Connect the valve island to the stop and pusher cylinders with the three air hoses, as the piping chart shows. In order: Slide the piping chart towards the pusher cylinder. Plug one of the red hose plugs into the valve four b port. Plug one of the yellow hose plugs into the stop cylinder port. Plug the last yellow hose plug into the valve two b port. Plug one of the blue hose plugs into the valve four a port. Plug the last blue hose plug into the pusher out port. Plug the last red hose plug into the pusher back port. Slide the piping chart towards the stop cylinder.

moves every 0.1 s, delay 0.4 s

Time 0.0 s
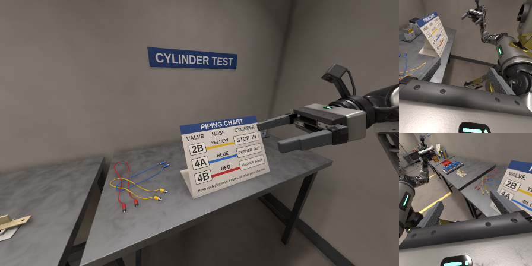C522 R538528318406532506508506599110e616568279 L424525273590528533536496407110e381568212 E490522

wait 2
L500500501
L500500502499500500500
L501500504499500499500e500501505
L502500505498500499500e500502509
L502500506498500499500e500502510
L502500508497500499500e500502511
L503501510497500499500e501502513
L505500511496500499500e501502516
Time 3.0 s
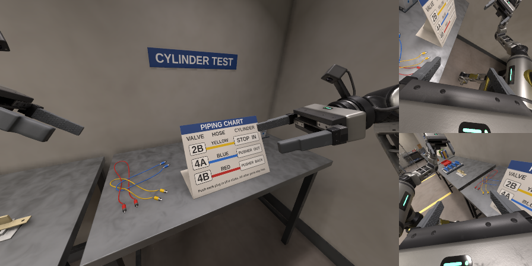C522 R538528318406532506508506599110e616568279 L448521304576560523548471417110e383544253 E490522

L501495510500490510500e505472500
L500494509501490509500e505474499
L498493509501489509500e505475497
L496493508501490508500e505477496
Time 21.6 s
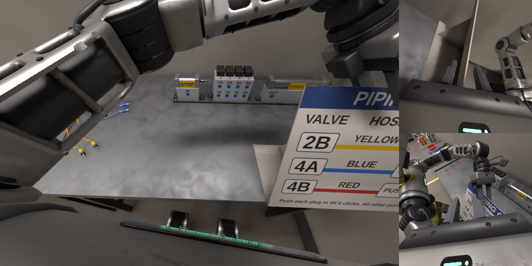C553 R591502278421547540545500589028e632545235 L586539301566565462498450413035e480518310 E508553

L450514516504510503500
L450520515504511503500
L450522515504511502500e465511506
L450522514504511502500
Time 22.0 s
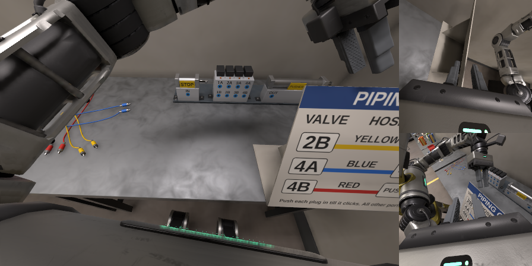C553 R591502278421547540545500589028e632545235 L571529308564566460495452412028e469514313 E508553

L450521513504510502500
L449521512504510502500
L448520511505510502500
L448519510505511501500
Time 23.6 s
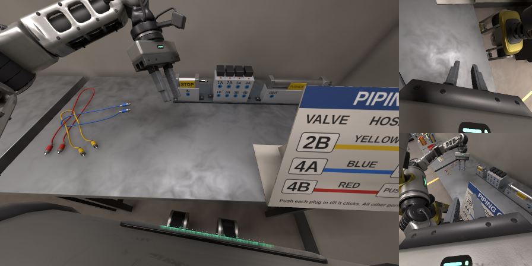C553 R591502278421547540545500589028e632545235 L482559323531582452447473420028e409530305 E508553

L446512496505510500500
L446512496504509500500
L446513497504509499500
L446513497505510499500
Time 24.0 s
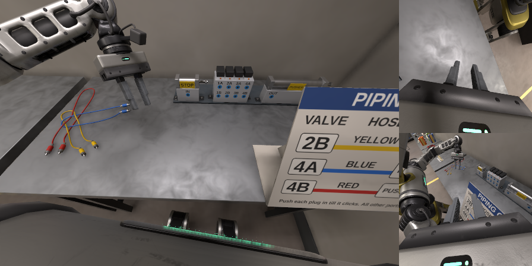C553 R591502278421547540545500589028e632545235 L458566322525585454436479426028e397531295 E508553

L447512497505510499500
L447512497504509499500
L447512497504509499500
L446513497505509499500
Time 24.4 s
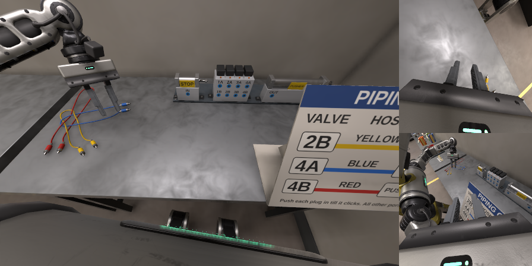C553 R591501278421547540545500589028e632544235 L435570320520588457426484435028e387531283 E508553

L447513497505509499500
L447512497504510498500
L447512497504510498500
L449512497504509498500
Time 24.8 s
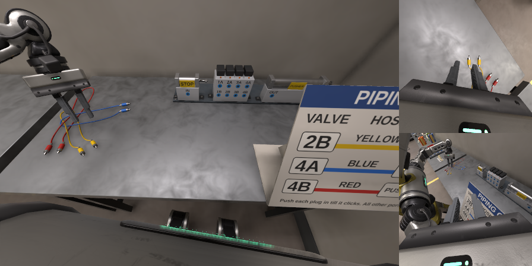C553 R591501278421547540545500589028e632544235 L412576318516590460417490445028e381531272 E508553

L455511497504508499500
L463509498503506499500
L475506499502504499500
L485503499502503500500
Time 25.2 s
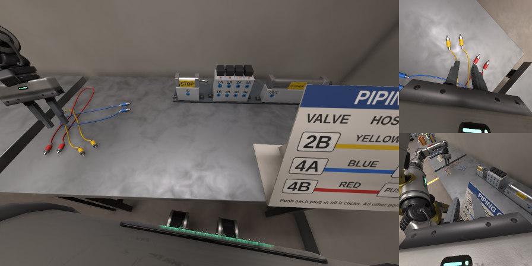C553 R591501278421547540545500589028e632544235 L389581317513593464410496456028e378530264 E508553

L493501500
L497500500
hold
hold
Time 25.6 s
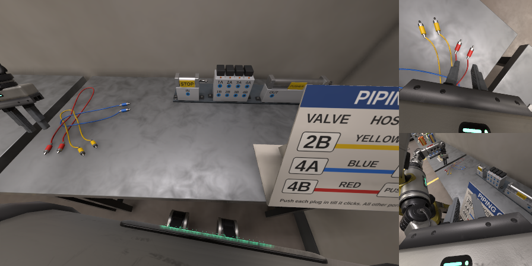C553 R591501278421547540545500589028e632544235 L374585315513594467407500464028e377530262 E508553

hold
hold
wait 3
L503505493500504499503
L506511487500507499500
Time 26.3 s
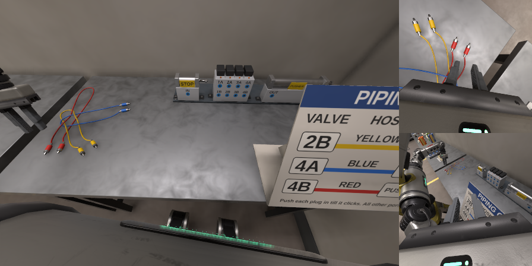C553 R591501278421547540545500589028e632544235 L371585315511594468406500465028e377530261 E508553

L507518484500507500500
L506523485500505500500
L504523488
L502519492
L501514495
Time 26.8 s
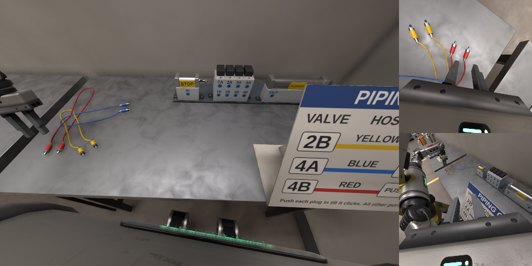C553 R591501278421547540545500589028e632544235 L373588312510594468404500472031e377529259 E508553

L501509497
L500505498
L500502499
hold
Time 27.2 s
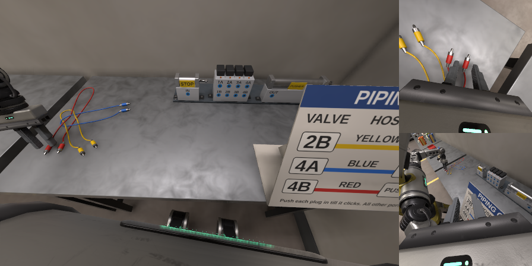C553 R591501278421547540545500589028e632544235 L374597307509594467403500475031e376529255 E508553

hold
L500500500499500500469
hold
L500500501500500500500
hold
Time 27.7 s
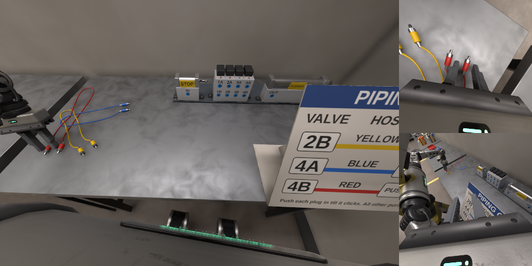C553 R591501278421547540545500589028e632544235 L375599306509594467403500475031e376529255 E508553

L500500500
hold
hold
L504489501500497501500
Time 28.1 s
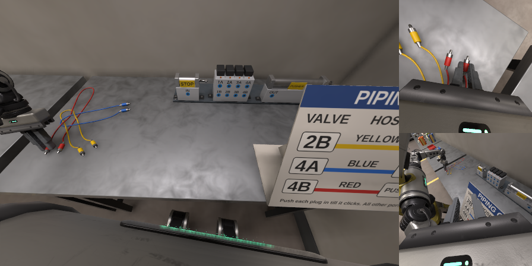C553 R591501278421547540545500589028e632544235 L375599306509594467403500475012e376529255 E508553

L509478502500494501500
L518473503500488501500
L527474505499484501500
L534480507498482502500
L539488508498481502500
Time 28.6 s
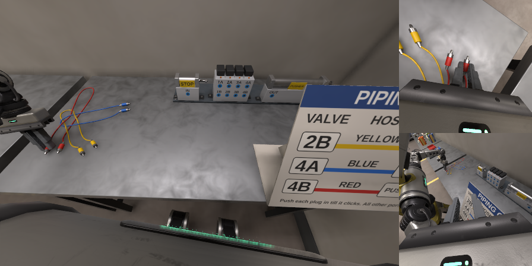C553 R591501278421547540545500589028e632544235 L375598306509594467404500473012e376529255 E508553

L541495508499481502500
L542499508499481501500
L542501508498481501500
L541501509498481501500
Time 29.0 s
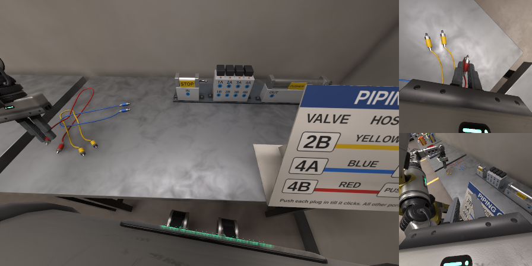C553 R591501278421547540545500589028e632544235 L386587309514594469412497453012e376528254 E508553

L541501508499481501500e502502512
L541501508499481501500e503501513
L542501508498481501500e504502516
L542501509498481501500
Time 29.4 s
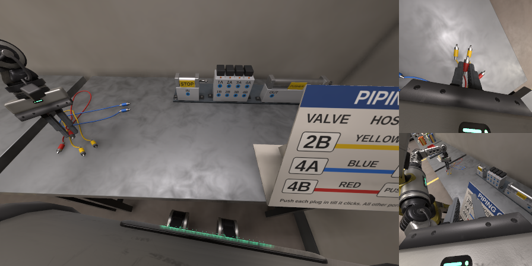C553 R591501278421547540545500589028e632544235 L403586312519594471428494431012e376529258 E508553

L541500509498481501500
L541500508498481501500
L541501508498481500500
L541501509498481500500
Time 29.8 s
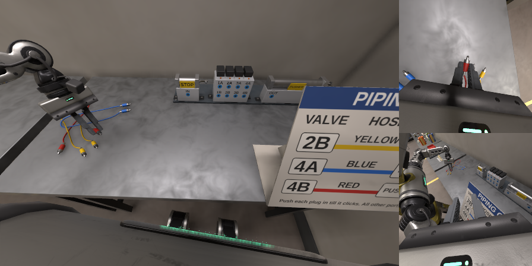C553 R591502278421547540545500589028e632545235 L421587316525593475450490414012e378531264 E508553

L542500509498481500500
L542500509498481500500
L541500509498481500500
L541500509498481500500e514503521
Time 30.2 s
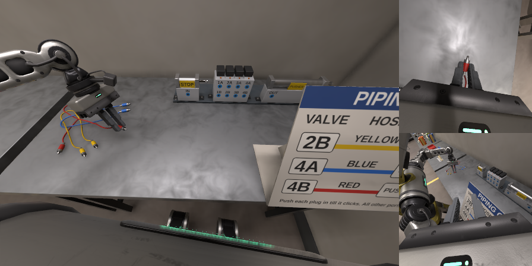C553 R591502278421547540545500589028e632545235 L439587320530593480476487404012e381533272 E508553

L541501509498481499500e516501522
L541501509498481499500
L541500509498481499500
L541500509498481499500
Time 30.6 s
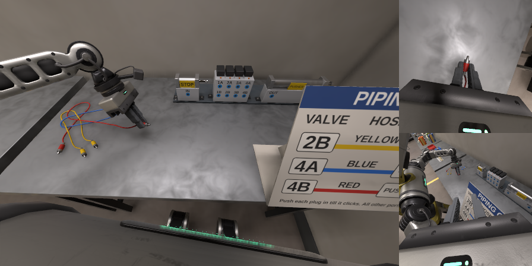C553 R591502278421547540545500589028e632545235 L457587324535593486504483401012e386536282 E508553

L540501509498481499500
L540501509498481499500
L541500509498481499500
L541500509498481499500
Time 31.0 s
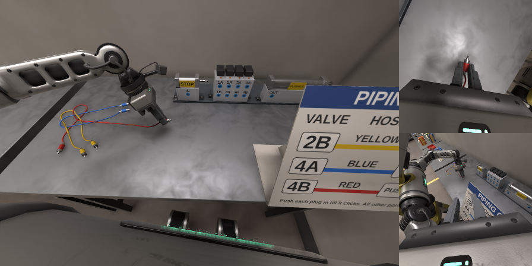C553 R591501278421547540545500589028e632545235 L474587329539592493531480407012e394537292 E508553

L541500510499481498500
L540500509499481498500
L540501509499481498500
L540501509499481498500
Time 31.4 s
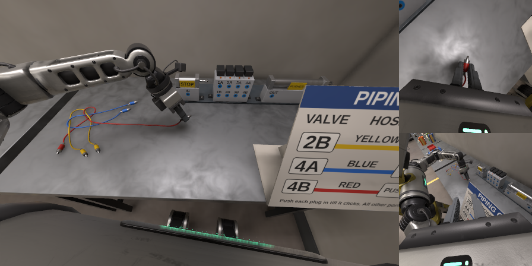C553 R591501278421547540545500589028e632545235 L492588333540591501555477420012e405539301 E508553

L540500509499481498500
L540500510499481498500
L540500510499481498500e539499509
L540500509499481497500e540498507
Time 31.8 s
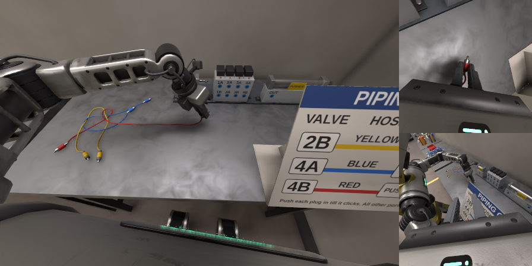C553 R591501278421547540545500589028e632545235 L509588337541591511574474438012e418541309 E508553

L540500509500481497500
L538501510500481498500
L534501513500483498500
L528502517500485498500
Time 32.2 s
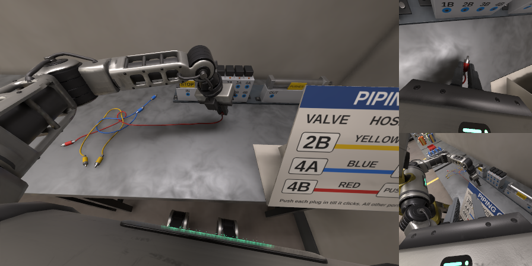C553 R591501278421547540545500589028e632545235 L524588341539590519586471459012e435541314 E508553

L520503523500489498500
L512504526500493499500
L505504522
L501503515500498499500
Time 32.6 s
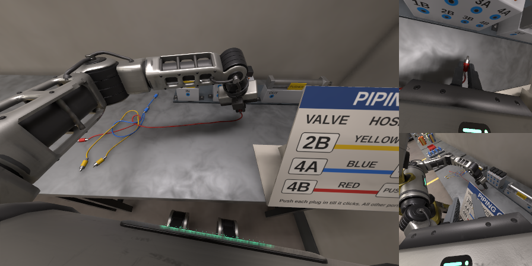C553 R591502278421547540545500589028e632545235 L541589346535589529593468484012e453541316 E508553

L500501508
L500500503
hold
hold
